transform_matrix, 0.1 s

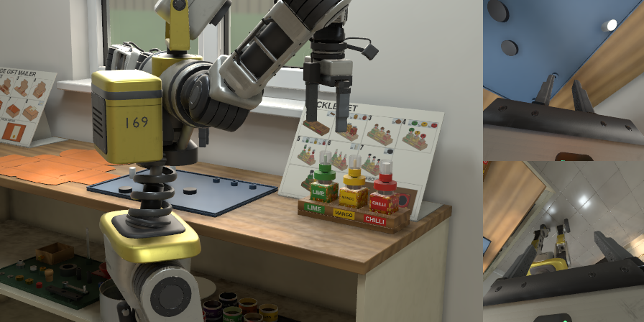R 279 -197 1180, 0 0 -100, 0 -100 0, 110. L 312 622 977, 0 0 -100, 50 87 -1, 35. Base. Camera -405 -1454 1427, 37 90 -23, 93 -37 1
right matrix: 1.000 -0.002 0.002 0.279 -0.002 -1.000 0.002 -0.197 0.002 -0.002 -1.000 1.180; gripper: 0.110
left matrix: -0.867 0.498 -0.004 0.312 0.498 0.867 -0.003 0.622 0.002 -0.005 -1.000 0.977; gripper: 0.035
base: 0.000 0.000 0.000

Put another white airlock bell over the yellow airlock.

right matrix: 1.000 -0.002 0.001 0.279 -0.002 -1.000 0.002 -0.197 0.001 -0.002 -1.000 1.180
left matrix: -0.880 0.475 0.001 0.282 0.475 0.880 -0.002 0.680 -0.002 -0.001 -1.000 0.965
